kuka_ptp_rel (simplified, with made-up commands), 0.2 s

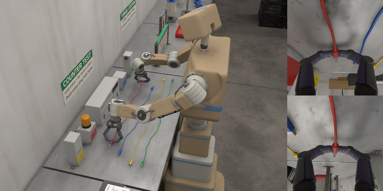R joints 39 18 -15 56 -49 -93 51, 465 -420 13, -1 -43 -90, 100 -2 0, 8, tips 0 -12 129, 0 12 130. L joints 48 1 -31 42 -53 -91 71, 475 248 6, 4 42 -91, -100 5 -2, 9, tips 0 14 128, 0 -12 129. Torso joints 578. Base. Camera -51 1433 1289, 21 -78 -59, -97 -26 -1

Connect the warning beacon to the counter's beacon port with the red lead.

R: PTP_REL {A1 -1.33, A2 -3.16, A3 9.07, A4 7.72, A5 -7.93, A6 -7.93, A7 -4.07}
R: GRIP(0.0)
R: SET_thumb({thumb_x 0.0, thumb_y -5.1, thumb_z 4.8})
R: SET_index({index_x 0.0, index_y 6.0, index_z 6.2})
L: PTP_REL {A1 -4.42, A2 2.04, A3 2.17, A4 12.33, A5 -9.26, A6 -3.68, A7 1.73}
L: GRIP(0.0)
L: SET_thumb({thumb_x 0.0, thumb_y -1.3, thumb_z -0.8})
L: SET_index({index_x 0.0, index_y 1.5, index_z -1.3})
